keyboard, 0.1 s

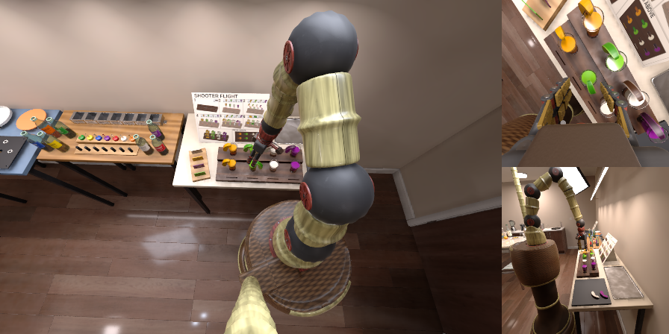R 24 858 469, -21 98 3, 52 9 85, 64. Camera 1039, 0 90 44, 100 0 0

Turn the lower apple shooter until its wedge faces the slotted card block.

> a3 f7 w2 q3 l3
